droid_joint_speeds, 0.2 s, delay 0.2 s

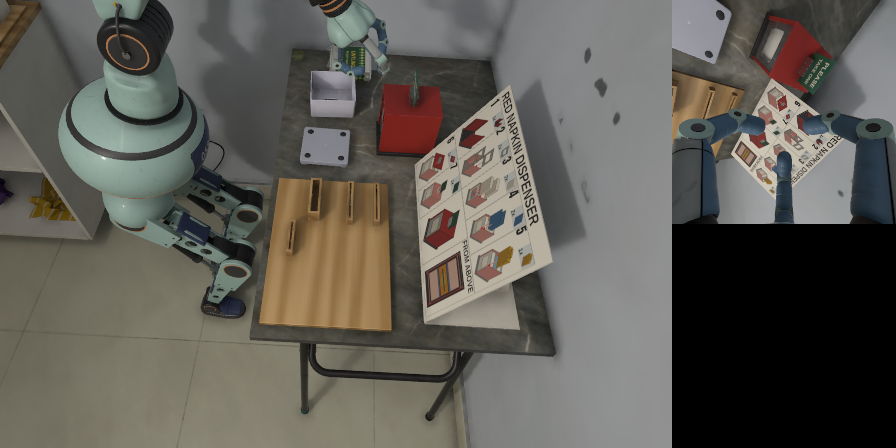R joints 1 -8 128 0 16 -2, 442 -4 276, 55 0 -84, 84 2 55, 45, tips 0 -31 132, 27 16 133, -26 16 132. Torso joints 207. Base. Camera 373 -838 901, 1 57 -82, 100 5 4

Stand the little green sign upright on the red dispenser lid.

done
